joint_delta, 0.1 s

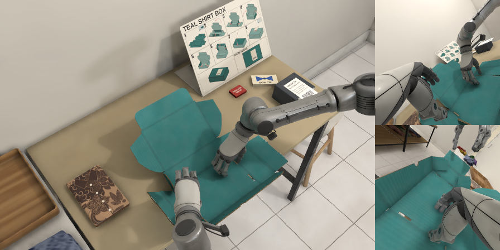R joints 61 41 -75 91 91 -48 -36, 625 -77 21, 0 -7 -100, 1 100 -7, 56, tips 13 15 134, 25 87 135, 6 87 135, -11 87 131. L joints 31 66 -61 127 -4 -33 73, 575 156 166, 38 -30 -88, -73 48 -48, 71, tips 12 -7 134, 25 -95 135, 6 -95 135, -12 -95 131. Torso joints 761. Base. Camera 151 529 1148, 49 -41 -77, -64 -77 1

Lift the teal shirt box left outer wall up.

R500493488493488495505499t500500500i501499500m500500501r500500500 L560453451537551323507519t498511500i500489500m500489500r500489500 T499 B500500500
